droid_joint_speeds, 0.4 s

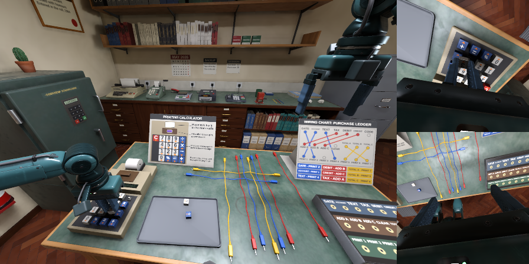R joints 142 43 -121 80 -56 104 -149, 462 -295 1197, 0 0 -100, 0 -100 0, 110. L joints 94 76 -103 127 85 -81 -120, 346 308 891, 0 0 -100, -16 99 0, 19. Torso joints 368. Base. Camera 119 6 1320, 86 6 -51, 7 -100 0

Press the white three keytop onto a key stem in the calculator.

[0.00, 0.00, 0.00, 0.00, 0.00, 0.00, 0.00, 0.00, -0.03, 0.08, 0.00, -0.03, -0.03, 0.03, -0.44, 0.88, 0.000, 0.000, 0.000, 0.000]
